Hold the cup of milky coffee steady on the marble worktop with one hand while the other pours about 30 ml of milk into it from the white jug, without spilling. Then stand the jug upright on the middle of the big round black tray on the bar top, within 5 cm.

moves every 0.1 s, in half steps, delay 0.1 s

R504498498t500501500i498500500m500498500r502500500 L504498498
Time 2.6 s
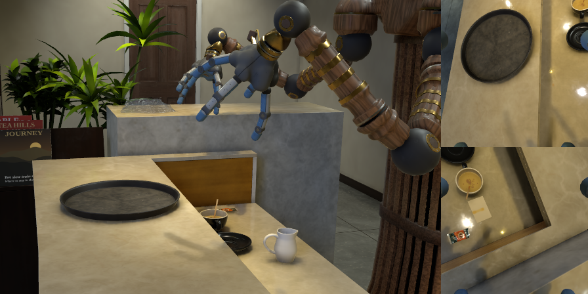C512 R481567801475587457429513569195t500390679i609500679m500609679r391500679e587556854 L506545597451574547554483582196t500610679i610500679m500390679r390500679e615565560

Rt500503499i492500502m500492502r501500499
Ri484500504m500484504r501500499
Rt500504499i484500504m500484504r502500499
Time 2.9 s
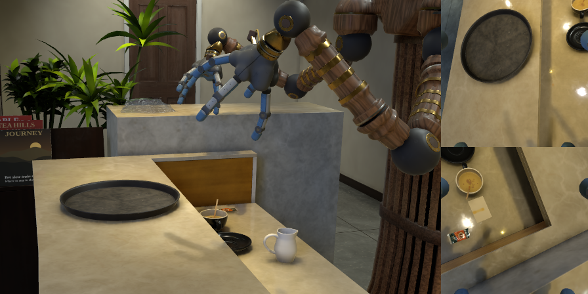C512 R481567801475587457429514569193t500393679i605500680m500605680r392500679e587556854 L506544597452574547554483582196t500610679i610500679m500390679r390500679e615565560

Rt500505500i484500503m500484503r504500500
Rt500504501i484500503m500484503r505500501
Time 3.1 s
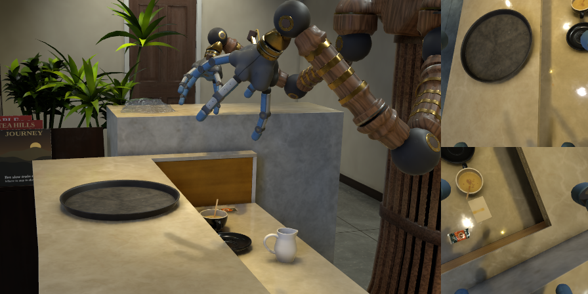C512 R481567800475587457429514569180t500395678i594500683m500594683r393500678e587556854 L506544597452574547554483582196t500610679i610500679m500390679r390500679e615565560

Ri484500502m500484502
Ri486500502m500486502
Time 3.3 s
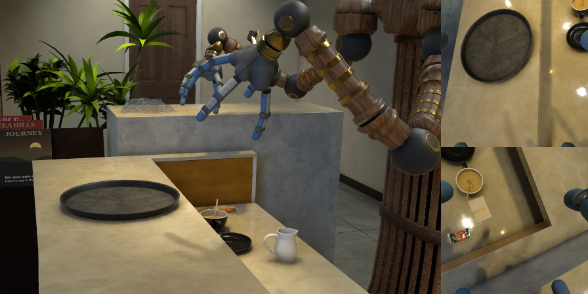C512 R481567800475587457429514569168t500398679i585500684m500585684r396500679e587556854 L506544597452574547554483582196t500610679i610500679m500390679r390500679e615565560

Ri487500501m500487501r501500500
Ri488500501m500488501
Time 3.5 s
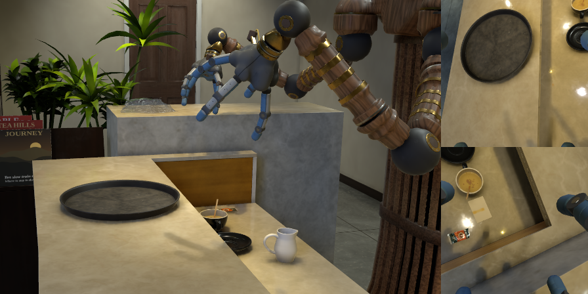C512 R481567800475587457429514569161t500398679i578500685m500578685r397500679e587556854 L506544597452574547554483582196t500610679i610500679m500390679r390500679e615565560

Ri488500501m500488501
Rt500499500i489500501m500489501
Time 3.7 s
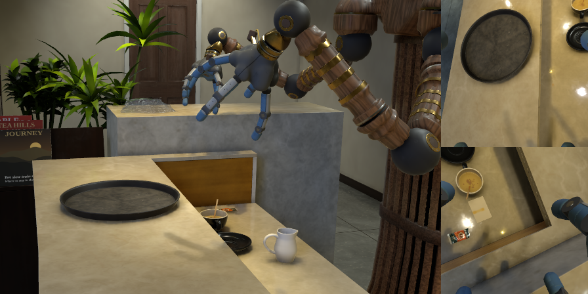C512 R481567800475587457429514569152t500398679i570500686m500570686r398500679e587556854 L506544597452574547554483582196t500610679i610500679m500390679r390500679e615565560

Rt500498500i489500501m500489501
Rt500497500i489500500m500489500
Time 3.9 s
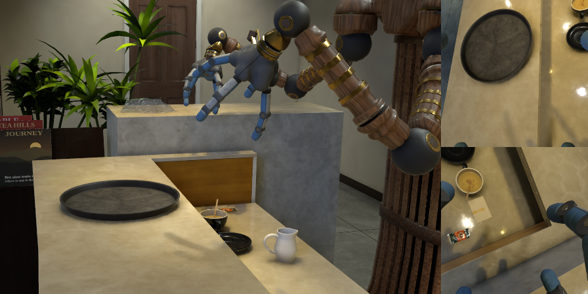C512 R481567800475587457429514569147t500398679i565500686m500565686r398500679e587556854 L506544597452574547554483582196t500610679i610500679m500390679r390500679e615565560

Ri488500500m500488500
Rt500498500i488500500m500488500
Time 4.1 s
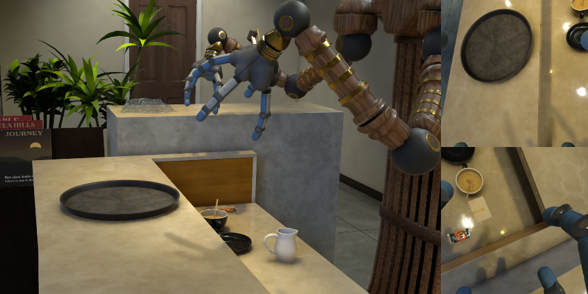C512 R481567800475587457429514569142t500395679i557500687m500557687r398500679e587556854 L506544597452574547554483582196t500610679i610500679m500390679r390500679e615565560

R506494496t500498500i489500499m500489499
Ri488500499m500488499
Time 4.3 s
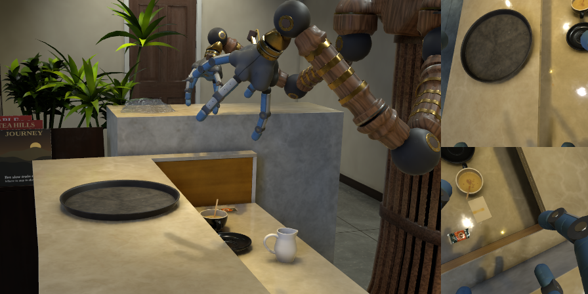C512 R481567800475587457429514569136t500394679i550500687m500550687r398500679e587556854 L506544597452574547554483582196t500610679i610500679m500390679r390500679e615565560

Ri488500498m500488498
Ri489500498m500489498
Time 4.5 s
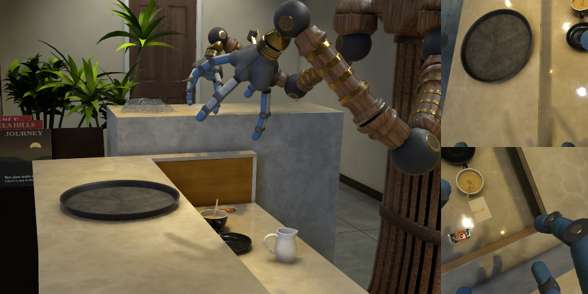C512 R481566800475587457429514569131t500393679i543500686m500543686r398500679e587556854 L506544597452574547554483582196t500610679i610500679m500390679r390500679e615565560

Ri489500498m500489498
Ri489500498m500489498
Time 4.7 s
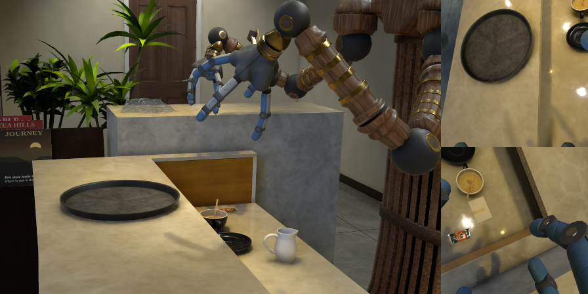C512 R481566800475587457429514569125t500393679i538500685m500538685r398500679e587556854 L506544597452574547554483582196t500610679i610500679m500390679r390500679e615565560

R504492498i489500498m500489498e494492498 L504494498e498494502
R504478498i489500497m500489497e496480498 L504480498e498480502
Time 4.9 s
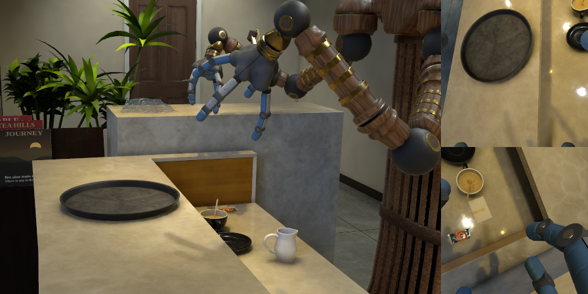C512 R481566800475587457429514569118t500393679i530500684m500530684r398500679e587555854 L506544597452574547554483582196t500610679i610500679m500390679r390500679e615564560

R504464498i489500497m500489497e494466498 L504466498e498466500
R504454498i489500496m500489496e494456500 L504454498e496456500
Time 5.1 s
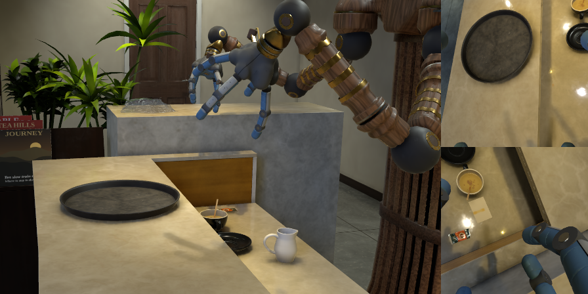C512 R481563800475587457429514569111t500393679i524500682m500524682r398500679e587552854 L506541597452574547554483582196t500610679i610500679m500390679r390500679e615561560

R504446498e492450500 L504446498e492450498
R502446498e490452499 L504448498e492450500
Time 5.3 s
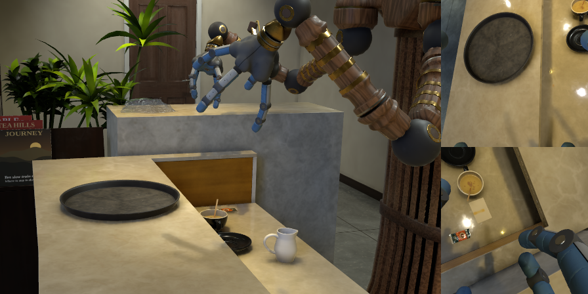C512 R481558800475587457429514569105t500393679i518500680m500518680r398500679e587546855 L506536597451574547554483582196t500610679i610500679m500390679r390500679e615555559

R502454498e492458498 L502456498e496456500
R504458498e496460498 L502460498e498460502
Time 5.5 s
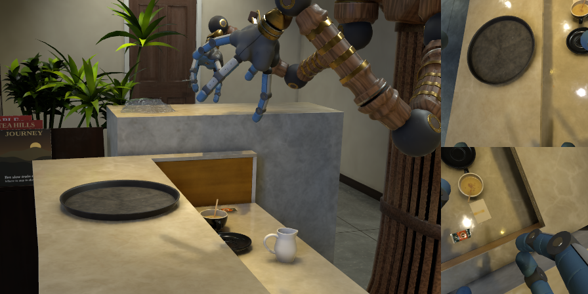C512 R481552800475587457429513569103t500393679i515500679m500515679r398500679e587541854 L506530597452574547554483582196t500610679i610500679m500390679r390500679e615550559

R504456498e496458500 L504458498e498458502
R504458498e496458498 L504458498e498458502
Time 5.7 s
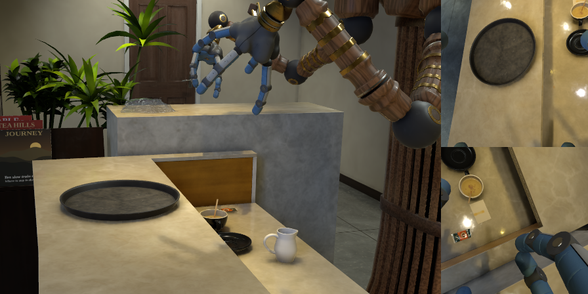C512 R481548800475587457429514569102t500393679i515500679m500515679r398500679e587537855 L506526597452574547554483582196t500610679i610500679m500390679r390500679e615546559

R504456498e494456498 L504456498e498456500
R504454498e494456498 L504456498e498456500
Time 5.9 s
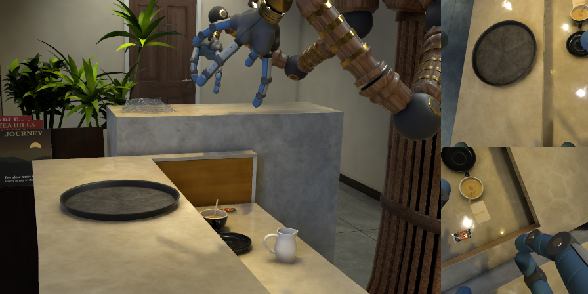C512 R481544800475587457429514569102t500393679i515500679m500515679r398500679e587534855 L506522597452574547554483582196t500610679i610500679m500390679r390500679e615543559

R504454498e494456498 L504456498e498458502
R502462498e496460498 L504462498e500462504
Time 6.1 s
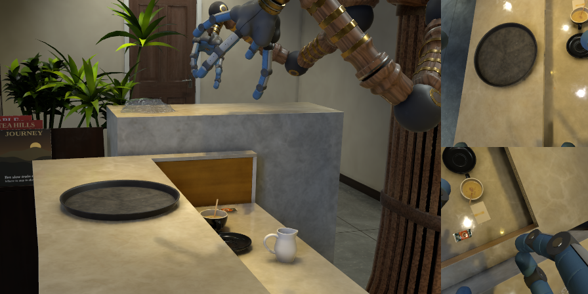C512 R481539800475587457429514569102t500393679i515500679m500515679r398500679e587530855 L506518597452574547554483582196t500610679i610500679m500390679r390500679e615538559

R502474498e498468496 L504474498e502470504
R504486498
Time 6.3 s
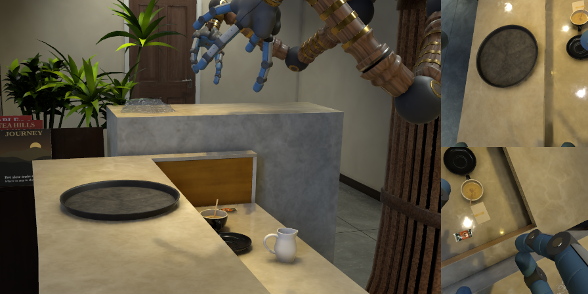C512 R481535800475587457429513569102t500393679i515500679m500515679r398500679e587525854 L506513597451574547554483582196t500610679i610500679m500390679r390500679e615534560

hold
hold
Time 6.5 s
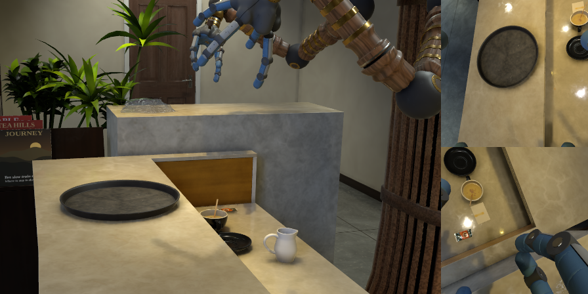C512 R481534800475587457429514569102t500393679i515500679m500515679r398500679e587523854 L506512597452574547554483582196t500610679i610500679m500390679r390500679e616532560

R502496498
hold
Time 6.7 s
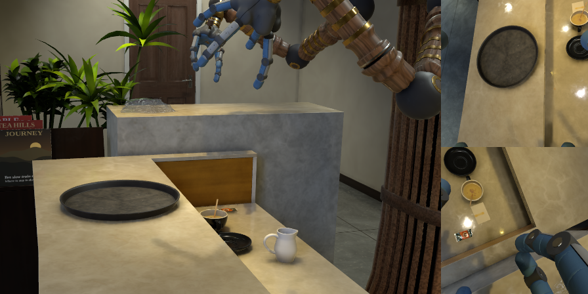C512 R481534800475587457429514569102t500393679i515500679m500515679r398500679e587523854 L506512597452574547554483582196t500610679i610500679m500390679r390500679e615533560

hold
Le509484484
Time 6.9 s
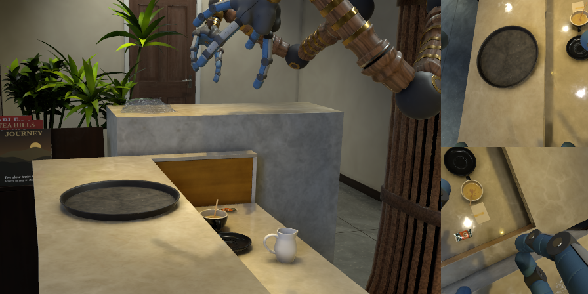C512 R481534800475587457429514569102t500393679i515500679m500515679r398500679e587523854 L506512597452574547554483582196t500610679i610500679m500390679r390500679e615533560

L504496498e524466467
Le528458462
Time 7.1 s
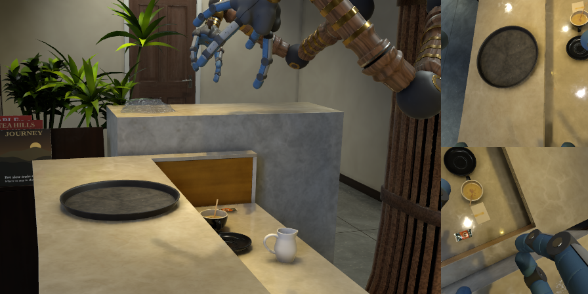C512 R481534800475587457429514569102t500393679i515500679m500515679r398500679e587523854 L506512597452574547554483582196t500610679i610500679m500390679r390500679e616531558

Le528456462
Le528454464
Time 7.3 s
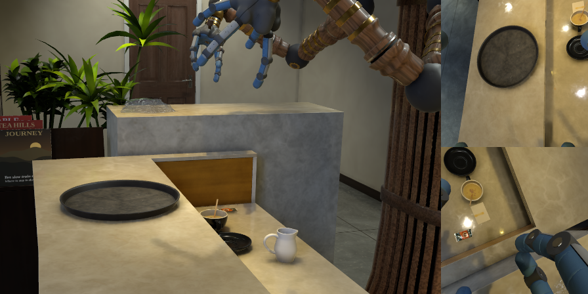C512 R481534800475587457429514569102t500393679i515500679m500515679r398500679e587523854 L506512597452574547554483582196t500610679i610500679m500390679r390500679e622524552

Le528450465
Le528448467
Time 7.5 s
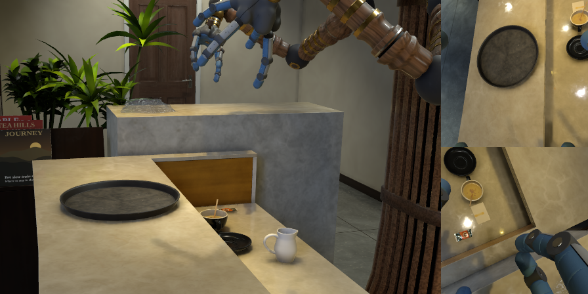C512 R481534800475587457429514569102t500393679i515500679m500515679r398500679e587523854 L506512597452574547554483582196t500610679i610500679m500390679r390500679e625519548

Le526446469
Le521454475
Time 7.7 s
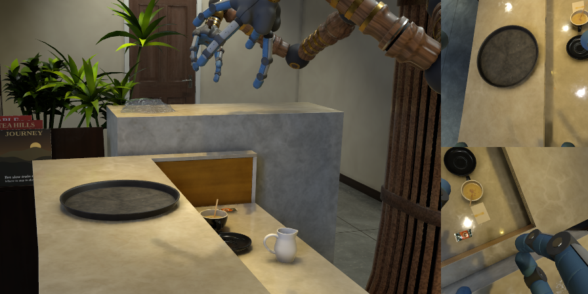C512 R481534800475587457429514569102t500393679i515500679m500515679r398500679e587523854 L506512597452574547554483582196t500610679i610500679m500390679r390500679e627516546

hold
hold
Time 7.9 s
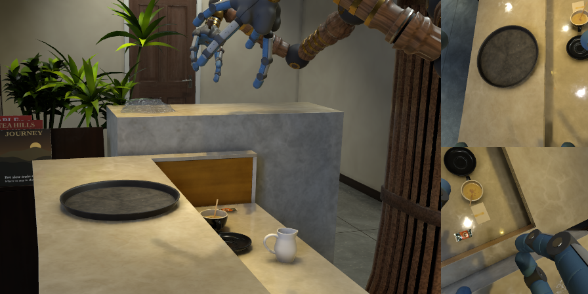C512 R481534800475587457429514569102t500393679i515500679m500515679r398500679e587523854 L506512597451574547554483582196t500610679i610500679m500390679r390500679e630510543

hold
R506514492498504496500 L513518511496506502500t500497500i496500500m500504500r504500500
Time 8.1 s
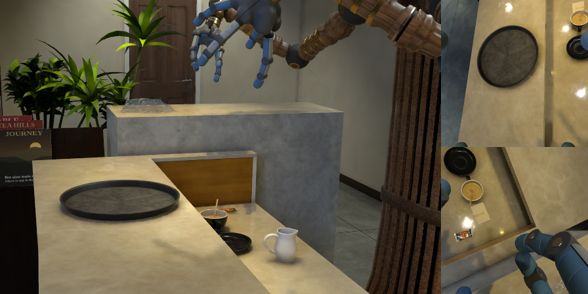C512 R481534800475587457429514569102t500393679i515500679m500515679r398500679e587523854 L506512597451574547554483582196t500610679i610500679m500390679r390500679e630510543

R509534486496510492500 L523538525492514502500t500491500i491500500m500509500r509500500
R511548481497514490500 L532554536490520503500t500488500i488500500m500512500r512500500e508524506
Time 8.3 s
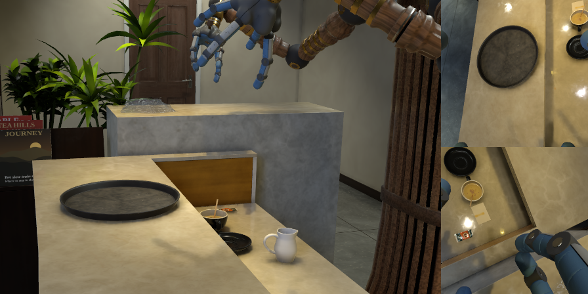C512 R482535800476587457430515570102t500393679i515500679m500515679r398500679e587524854 L507514598452574547556484581196t500609679i609500679m500391679r391500679e630511543

R511556477495516488500 L538564540488524503500t500490500i489500500m500511500r511500500
R512564473493518484500e503534480 L542572544486526503500t500492500i489500500m500511500r511500500
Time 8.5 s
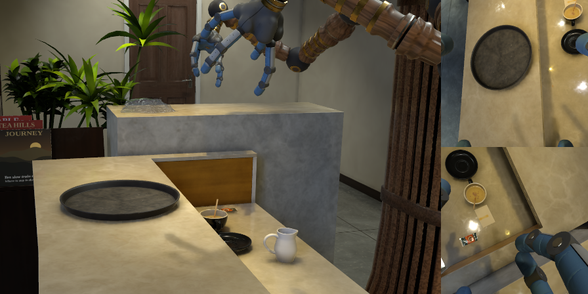C512 R483542797478587457436520574102t500393679i515500679m500515679r398500679e588530851 L511522603456576548564489576179t500599679i599500679m500401679r401500679e633516544

R514572471495520482500e503534478 L541574548486528503500t500495500i489500500m500511500r511500500
R514574471495520482500e503538476 L541576548486528503500t500495500i489500500m500511500r511500500
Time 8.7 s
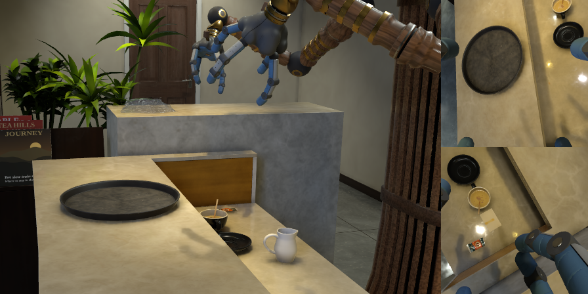C512 R484550794480588456443526578102t500393679i515500679m500515679r398500679e589534849 L515530609459578548572495570169t500595679i593500679m500407679r407500679e635520546

R514574471495520484500e503540474 L543578548488528503500t500494500i489500500m500511500r511500500
R514574471495520482500e504540472 L543576550488530503500t500493500i489500500m500511500r511500500
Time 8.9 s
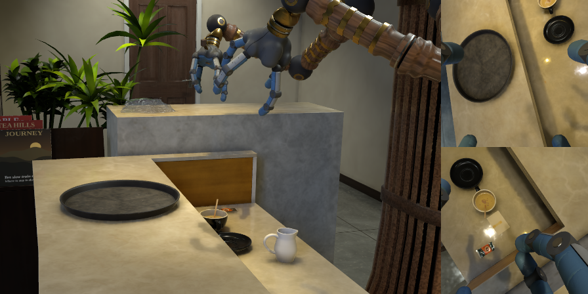C512 R485559791483588456451532581102t500393679i515500679m500515679r398500679e591539846 L520539614463580548579499562159t500592679i586500679m500414679r414500679e636525547

R514574469495520482500e504538472 L543576550488530503500t500492500i488500500m500512500r512500500
R514574469495520482500e504536472 L543576548488530503500t500491500i488500500m500512500r512500500
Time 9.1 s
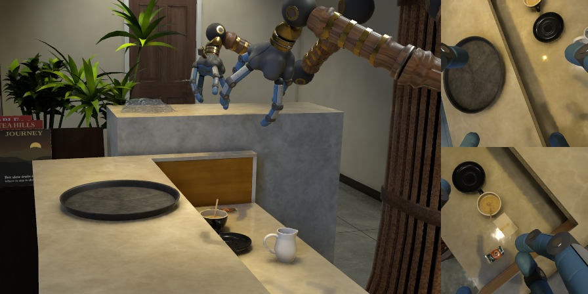C512 R486565788485588455458535583102t500393679i515500679m500515679r398500679e591541845 L523545619466581548584503554151t500589679i582500679m500418679r418500679e637526548

R514574471497520482500e504536470 L541576548488530501500t500491500i488500500m500512500r512500500
R514574471497520482500e504534470 L541576548490530501500t500491500i489500500m500511500r511500500
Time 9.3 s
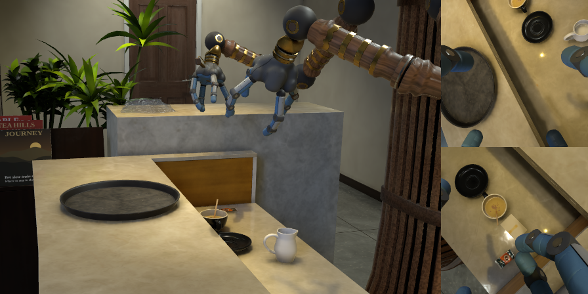C512 R487574785488588454467540586102t500393679i515500679m500515679r398500679e592545841 L528554624470583548589506544138t500583679i574500679m500426679r426500679e639530550

R512574471497520482500e502534470 L541578548492530504500t500491500i495500500m500505500r505500500
R512574473497522482500e502532468 L541578546492532504500t500491500i496500500m500504500r504500500
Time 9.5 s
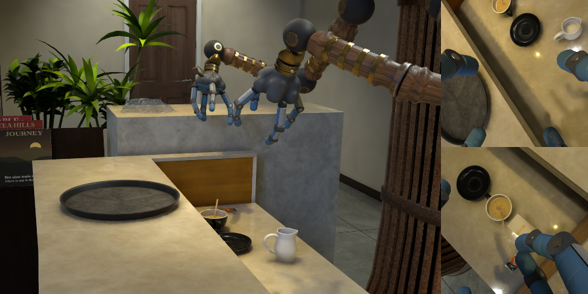C512 R489584781491588454479544587102t500393679i515500679m500515679r398500679e593551836 L533565631476585548595509530123t500576679i566500679m500434679r434500679e640535552

R511576475499522482500e502530468 L541578546492532504500t500489500
R511576477499520482500e500528470 L538582544492530504500t500498499i493500499m500507499r507500499
